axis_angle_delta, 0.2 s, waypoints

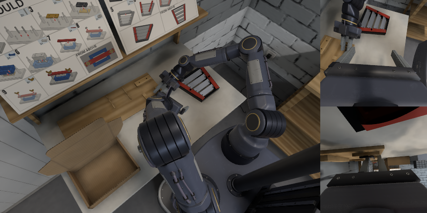R 548 -101 847, 12 83 -54, -99 14 0, 22. L 399 -74 977, 9 -70 -71, -99 -12 0, 110. Base. Camera 146 322 1755, 32 -36 -88, -70 -71 4

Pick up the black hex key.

right position: 0.0 0.0 0.1; rotation: -0.85 -0.39 -0.35 0.1; gripper: 0.0
left position: 0.0 -0.1 0.0
base: 0.0 0.0 0.0
